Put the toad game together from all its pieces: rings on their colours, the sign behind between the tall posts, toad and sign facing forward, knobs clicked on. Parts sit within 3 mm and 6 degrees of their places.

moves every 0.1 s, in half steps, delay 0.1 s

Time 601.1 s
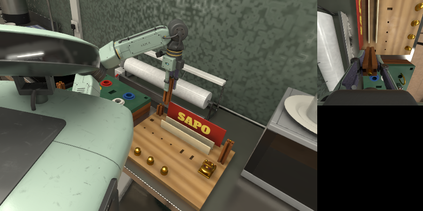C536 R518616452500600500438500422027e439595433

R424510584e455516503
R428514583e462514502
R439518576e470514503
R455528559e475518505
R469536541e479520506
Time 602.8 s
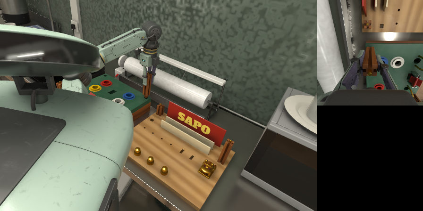C536 R498627476500600500438500422027e427603435

R500510498
R500512498
R500510500
R500512500
R500514500
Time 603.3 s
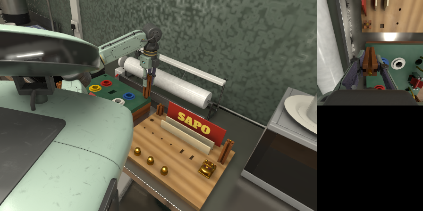C536 R499629475500600501438500422027e426604435

R500516500
R500518502
R500522502
R502524502
R502522502
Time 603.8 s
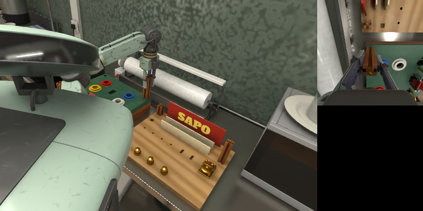C536 R499631475500600501438501422027e425606436

R502518502
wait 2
R500508502
R500502502
R500498500
R500496500e502492498
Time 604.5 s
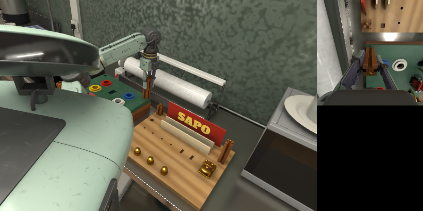C536 R499632476500600500438500422027e426606436

Re500490496
hold
hold
hold
R500500500
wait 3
R500500500500500500510
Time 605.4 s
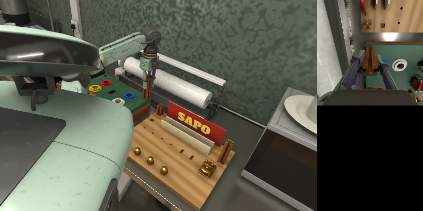C536 R499632476500600500438500422027e425605435

R500500500500500500506
hold
hold
R500494500500500500507
R500482500
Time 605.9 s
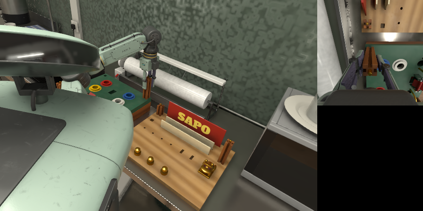C536 R499631476500600500438500422035e426605435

R502462496
R509438491
R518424480e534450484
R534422466e539436472
R550432449e544438471
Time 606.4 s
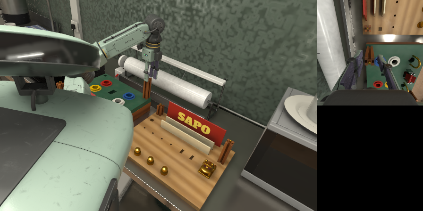C536 R504613470500600500438500422040e433595432

R566450435e545454479
R570474429e544474489
R573492426e541484493
R575504424
R575510424
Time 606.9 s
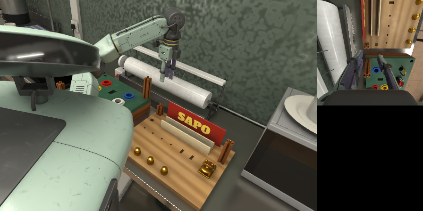C536 R522608452500600501438500422040e445587428

R575514424
R577516424
R575518426
R575518424
R573516426
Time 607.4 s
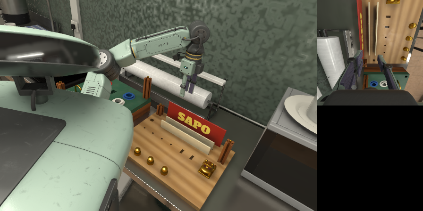C536 R543612431500600501438500422040e460588427

R575516424e575520494
R575516424
R573518428
R573518426
R573520426e568502465
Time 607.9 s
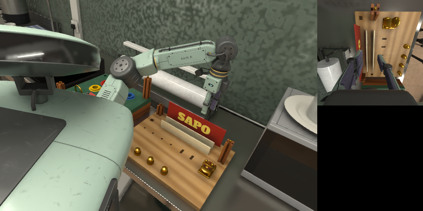C536 R565618409499600500438500422040e481591423

R575524426e569504459
R570526429e567510461
R561530436e558514466
R548534453e543514477
R532534467
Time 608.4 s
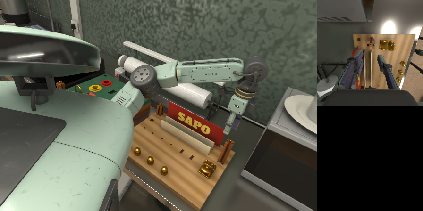C536 R581625393499600501438500422040e498594413

R516526484
R504518496
hold
hold
hold
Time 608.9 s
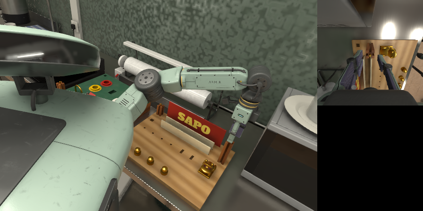C536 R583629391500600500438500422040e500596413

R500512500
R500528500
R502548500
R502562500e494522519
R500564500e494520517
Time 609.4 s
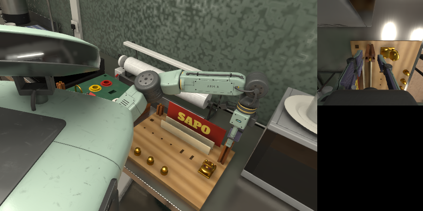C536 R583639391500600500437500422040e499600416

R498552500498498500496e496520516
R500538502
R500522502500500500500
R500508498
R500502498
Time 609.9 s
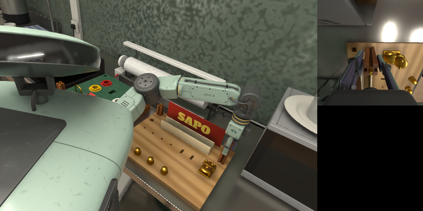C536 R583648391500600500438500422036e499603419

hold
R500500500500500500481
hold
hold
hold
hold
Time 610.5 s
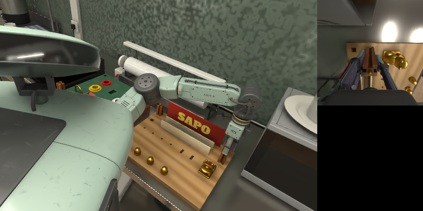C536 R583648391500600500438500422028e499603419

hold
hold
hold
R500494500
R500486500
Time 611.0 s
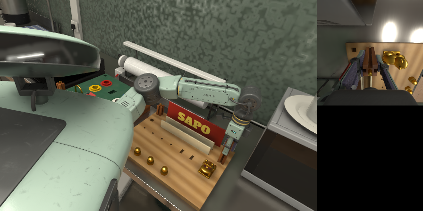C536 R583647391500600500438500422027e499603418

R500470500
R500452500
R500440500e502474482
R500436500e502468478
R500446500e502476480
